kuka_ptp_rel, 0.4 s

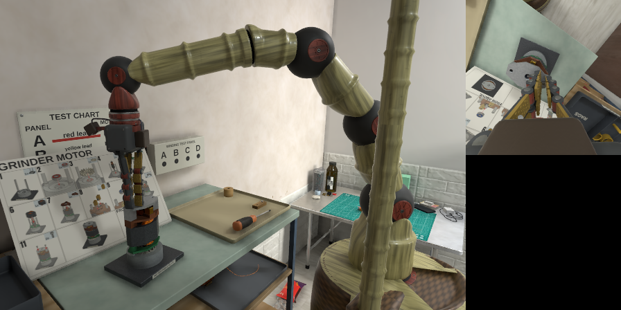R joints -57 19 15 68 0 77 -167, 388 547 189, 0 0 -100, -69 72 0, 8. Torso joints 68. Camera -244 781 440, 74 -64 -22, -65 -76 0

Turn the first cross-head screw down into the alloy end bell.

PTP_REL {A1 -0.06, A2 0.08, A3 -0.07, A4 -0.10, A5 0.04, A6 0.20, A7 1.97}
GRIP(0.0)
